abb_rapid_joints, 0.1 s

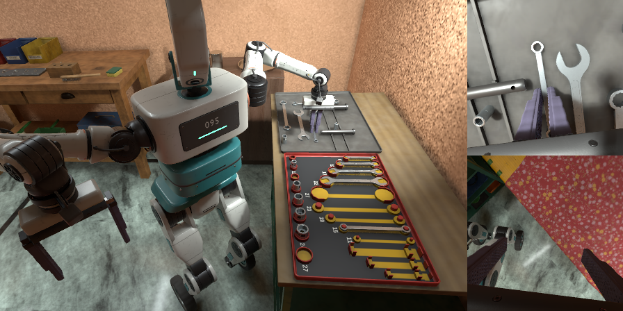R joints 19 113 6 116 -59 102 -153, 299 -412 258, 0 0 -100, 0 -100 0, 128. L joints 84 143 -99 118 -92 77 -66, 72 584 17, 0 0 -100, -67 -75 0, 9. Torso joints 339. Base. Camera 773 -359 787, -64 44 -63, 60 80 -5
T_ROB_R: MoveAbsJ [18.6,112.7,5.8,115.9,-58.9,101.9,-153.4], vmax, fine, tool0;
T_ROB_R: g_MoveTo 128.0;
T_ROB_L: MoveAbsJ [83.7,143.0,-98.8,118.4,-91.6,76.7,-66.4], vmax, fine, tool0;
T_ROB_L: g_MoveTo 8.7;
Set_torso [338.9];
Set_base [0.0,0.0,0.0];

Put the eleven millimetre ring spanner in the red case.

T_ROB_R: MoveAbsJ [18.7,112.6,5.8,115.9,-59.0,101.9,-153.5], vmax, fine, tool0;
T_ROB_L: MoveAbsJ [83.4,143.2,-97.8,118.6,-91.0,77.3,-66.5], vmax, fine, tool0;
T_ROB_L: g_MoveTo 0.0;
